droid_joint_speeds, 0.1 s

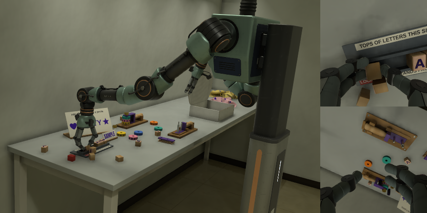R joints 5 21 132 17 -111 -107, 461 -300 1021, 41 -7 -91, -44 86 -27, 38, tips 0 -28 146, 12 27 147, -12 27 147. L joints 40 9 41 7 -81 72, 603 329 796, 0 0 -100, -19 -98 0, 20, tips 0 19 144, 12 -16 146, -12 -19 146. Torso joints 783. Base. Camera -508 1377 1346, 55 -80 -22, -81 -58 8

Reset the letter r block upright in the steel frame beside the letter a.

[0.00, 0.00, 0.00, 0.00, 0.00, 0.00, 0.69, 0.000, 0.000, 0.000, 0.000, 0.000, 0.000, 0.000, 0.000, 0.000, -0.01, 0.01, 0.05, 0.00, -0.04, 0.00, 0.96, 0.000, 0.000, 0.000, 0.000, 0.000, 0.000, 0.000, 0.000, 0.000, 0.000, 0.000, 0.000, 0.00]
